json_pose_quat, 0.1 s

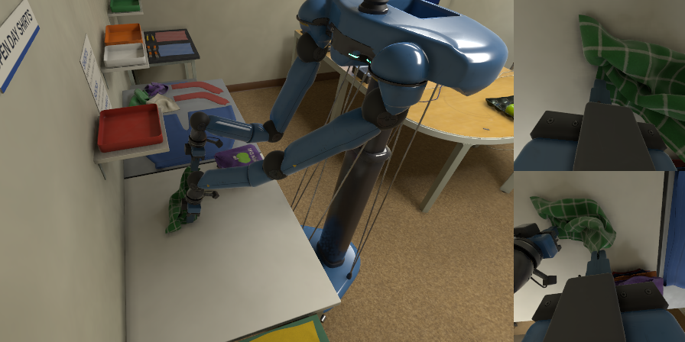R 557 -205 167, 20 1 -98, 2 -100 0, 2. L 617 -58 16, 24 -2 -97, -7 -100 0, 0. Base. Camera 621 760 1023, -25 -69 -68, -95 31 3
{"right": {"position": [0.557, -0.205, 0.167], "rotation": [0.003, -0.995, -0.010, -0.103], "gripper": 0.002}, "left": {"position": [0.617, -0.058, 0.016], "rotation": [0.007, 0.992, -0.036, 0.121], "gripper": 0.000}, "base": [0.000, 0.000, 0.000]}

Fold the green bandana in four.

{"right": {"position": [0.556, -0.204, 0.168], "rotation": [-0.002, -0.995, -0.006, -0.103], "gripper": 0.000}, "left": {"position": [0.615, -0.057, 0.022], "rotation": [0.007, 0.992, -0.040, 0.121]}}
